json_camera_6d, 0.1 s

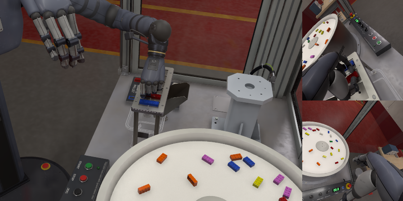R -171 -105 666, -6 78 62, 68 49 -55, 96, tips 15 -12 123, 21 106 124, 4 106 125, -13 107 122, -28 104 102. L -17 -20 1217, -7 76 65, 18 -63 75, 4, tips 18 -33 108, 19 -58 108, 7 -45 62, -10 -43 56, -22 -42 51. Base. Camera 1721, 6 -78 -62
{"right": {"position": [-0.171, -0.105, 0.666], "rotation": [0.733, -0.391, 0.557, 0.678, 0.489, -0.549], "gripper": 0.096, "thumb": [0.015, -0.012, 0.123], "index": [0.021, 0.106, 0.124], "middle": [0.004, 0.106, 0.125], "ring": [-0.013, 0.107, 0.122], "little": [-0.028, 0.104, 0.102]}, "left": {"position": [-0.017, -0.020, 1.217], "rotation": [-0.981, -0.171, 0.087, 0.177, -0.632, 0.754], "gripper": 0.004, "thumb": [0.018, -0.033, 0.108], "index": [0.019, -0.058, 0.108], "middle": [0.007, -0.045, 0.062], "ring": [-0.010, -0.043, 0.056], "little": [-0.022, -0.042, 0.051]}, "base": [0.000, 0.000, 0.000]}

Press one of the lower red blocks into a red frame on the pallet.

{"right": {"position": [-0.172, -0.106, 0.666], "rotation": [0.733, -0.391, 0.556, 0.678, 0.488, -0.550], "gripper": 0.096, "thumb": [0.015, -0.012, 0.123], "index": [0.021, 0.106, 0.124], "middle": [0.004, 0.106, 0.125], "ring": [-0.013, 0.107, 0.122], "little": [-0.028, 0.104, 0.102]}, "left": {"position": [-0.019, -0.022, 1.216], "rotation": [-0.982, -0.152, 0.113, 0.184, -0.629, 0.755], "gripper": 0.000, "thumb": [0.019, -0.055, 0.092], "index": [0.022, -0.039, 0.094], "middle": [0.007, -0.045, 0.062], "ring": [-0.010, -0.043, 0.056], "little": [-0.022, -0.042, 0.050]}, "base": [0.000, 0.000, 0.000]}
